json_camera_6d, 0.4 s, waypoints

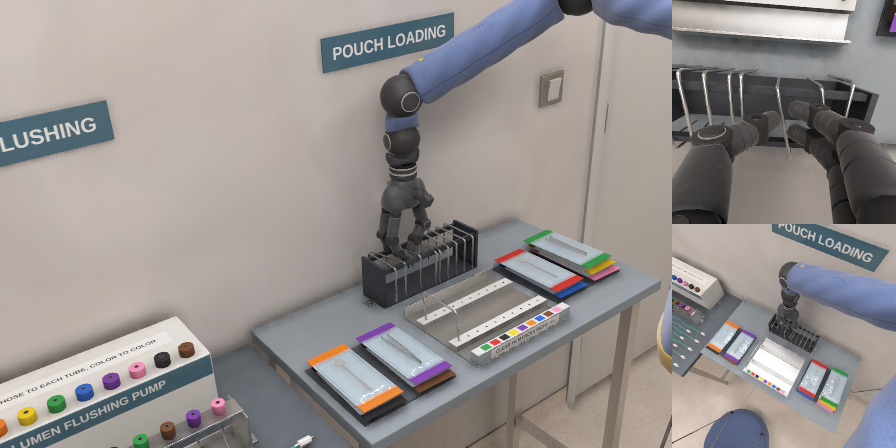R 160 55 1583, 7 90 43, -82 30 -49, 8, tips 0 -15 176, 15 15 178, -15 15 178. Base. Camera 859, -6 -90 -44
{"arm": {"position": [0.160, 0.055, 1.583], "rotation": [0.569, 0.317, -0.758, -0.819, 0.303, -0.488], "gripper": 0.008, "thumb": [0.000, -0.015, 0.176], "index": [0.015, 0.015, 0.178], "middle": [-0.015, 0.015, 0.178]}, "base": [0.000, 0.000, 0.000]}

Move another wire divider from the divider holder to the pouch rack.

{"arm": {"position": [0.154, 0.052, 1.589], "rotation": [0.724, 0.253, -0.641, -0.686, 0.362, -0.631], "gripper": 0.007, "thumb": [0.000, -0.015, 0.176], "index": [0.015, 0.015, 0.178], "middle": [-0.015, 0.015, 0.178]}, "base": [0.000, 0.000, 0.000]}
